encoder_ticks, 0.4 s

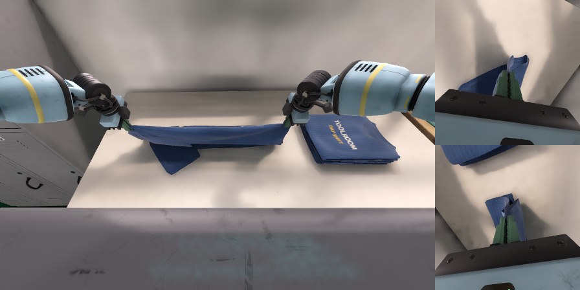R joints 103 38 -116 79 -92 57 134, 579 -281 949, 25 0 -97, -97 1 -25, 4. L joints 104 48 -118 82 -91 56 -53, 560 355 949, 24 0 -97, 97 2 24, 4. Torso joints 514. Base. Head 0 52. Camera 92 0 1432, 62 0 -79, 0 -100 0
3217,2482,726,2949,999,2695,3573,4,3233,2589,708,2977,1013,2686,1442,4,514,0,0,2048,2048,2640

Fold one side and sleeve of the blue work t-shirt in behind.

3239,2491,734,2963,1014,2725,3567,2,3260,2605,711,3003,1029,2713,1434,0,514,0,0,2048,2047,2640
